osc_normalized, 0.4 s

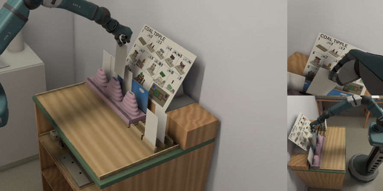R 738 207 353, 10 31 -95, 99 -11 7, 0, tips 16 39 124, 18 51 125, 6 45 63. Camera -8 -1338 1161, 42 73 -54, 89 -46 7

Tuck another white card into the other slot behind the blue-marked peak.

[0.011, 0.223, -0.011, 0.019, 0.004, 0.060, 0.99, 0.000, 0.000, 0.000, 0.000, 0.000, 0.000, 0.000, 0.000, 0.000]
